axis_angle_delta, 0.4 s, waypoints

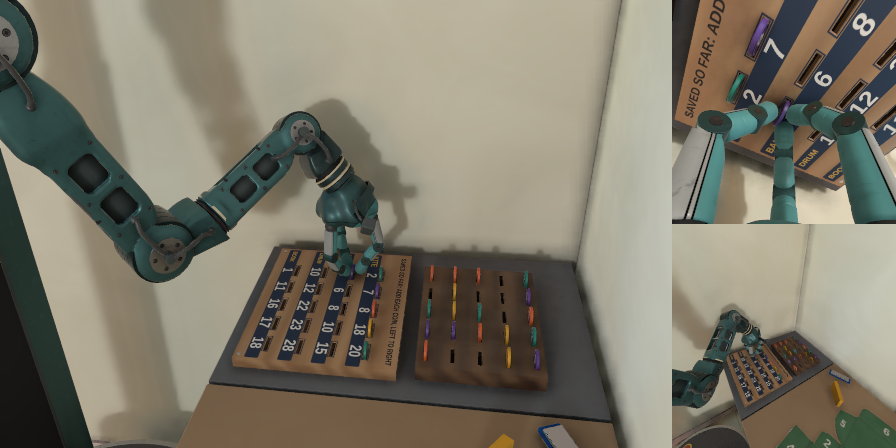R 361 347 35, 3 1 -100, -98 -18 -3, 9, tips 0 -16 153, 10 6 150, -10 6 151. Base. Camera 679 -511 628, -32 81 -49, 94 35 -4

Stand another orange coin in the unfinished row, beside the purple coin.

position: 1.4 0.2 3.2; gripper: 2.3; thumb: 0.0 -0.4 0.0; index: 0.6 0.4 0.2; middle: -0.7 0.4 0.1
base: 0.0 0.0 0.0
